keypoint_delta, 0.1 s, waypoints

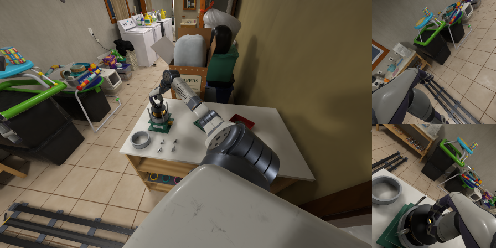R -182 485 637, 0 100 0, -97 0 22, 15, tips 15 29 124, 24 60 126, 6 59 125, -10 42 56, -22 42 51. L -487 255 225, 0 100 0, 85 0 -52, 96, tips 15 12 123, 21 -106 124, 4 -106 125, -13 -107 122, -28 -104 102. Base. Head -58 46. Camera 660, 0 72 70, 100 0 0

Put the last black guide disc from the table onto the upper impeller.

R499511500487500503515500497t502515496i499492497m500494498r500499501l500500500 L500501500 B500500500 E503499
